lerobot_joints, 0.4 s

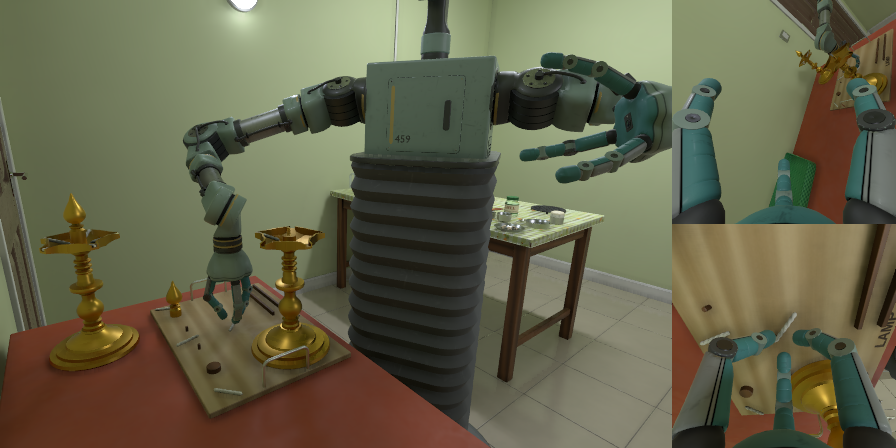R joints 54 64 -90 113 -141 80 97, 362 -340 48, 0 0 -100, -42 91 0, 24, tips 0 -20 146, 17 10 147, -17 10 146. L joints 45 84 -48 118 -27 50 147, 411 224 452, 25 -96 -10, -88 -18 -43, 142, tips 0 82 147, 71 -41 147, -71 -41 147. Torso joints 467. Base. Camera 974 185 459, -88 -40 -25, -41 91 1
{"right_j1.pos": 54.4, "right_j2.pos": 63.9, "right_j3.pos": -89.5, "right_j4.pos": 113.1, "right_j5.pos": -141.1, "right_j6.pos": 80.4, "right_j7.pos": 97.1, "right_grip.pos": 17, "right_thumb_x.pos": 0.0, "right_thumb_y.pos": -19.9, "right_thumb_z.pos": 146.3, "right_index_x.pos": 17.1, "right_index_y.pos": 10.2, "right_index_z.pos": 146.6, "right_middle_x.pos": -17.2, "right_middle_y.pos": 9.9, "right_middle_z.pos": 146.5, "left_j1.pos": 45.3, "left_j2.pos": 83.6, "left_j3.pos": -48.1, "left_j4.pos": 118.3, "left_j5.pos": -26.9, "left_j6.pos": 49.9, "left_j7.pos": 147.2, "left_grip.pos": 100, "left_thumb_x.pos": 0.0, "left_thumb_y.pos": 82.0, "left_thumb_z.pos": 146.6, "left_index_x.pos": 71.1, "left_index_y.pos": -41.0, "left_index_z.pos": 146.5, "left_middle_x.pos": -71.1, "left_middle_y.pos": -41.0, "left_middle_z.pos": 146.5, "t1.pos": 467.1, "forward.pos": 0.0, "left.pos": 0.0, "turn_left.pos": 0.0}

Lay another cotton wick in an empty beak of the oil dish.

{"right_j1.pos": 51.0, "right_j2.pos": 61.9, "right_j3.pos": -88.9, "right_j4.pos": 109.8, "right_j5.pos": -142.4, "right_j6.pos": 77.6, "right_j7.pos": 100.6, "right_grip.pos": 17, "right_thumb_x.pos": 0.0, "right_thumb_y.pos": -20.0, "right_thumb_z.pos": 146.3, "right_index_x.pos": 17.3, "right_index_y.pos": 10.2, "right_index_z.pos": 146.5, "right_middle_x.pos": -17.2, "right_middle_y.pos": 9.8, "right_middle_z.pos": 146.1, "left_j1.pos": 45.3, "left_j2.pos": 83.6, "left_j3.pos": -48.1, "left_j4.pos": 118.3, "left_j5.pos": -26.9, "left_j6.pos": 49.9, "left_j7.pos": 147.2, "left_grip.pos": 100, "left_thumb_x.pos": 0.0, "left_thumb_y.pos": 82.0, "left_thumb_z.pos": 146.6, "left_index_x.pos": 71.1, "left_index_y.pos": -41.1, "left_index_z.pos": 146.5, "left_middle_x.pos": -71.1, "left_middle_y.pos": -41.1, "left_middle_z.pos": 146.5, "t1.pos": 467.0, "forward.pos": 0.1, "left.pos": 0.1, "turn_left.pos": 0.0}
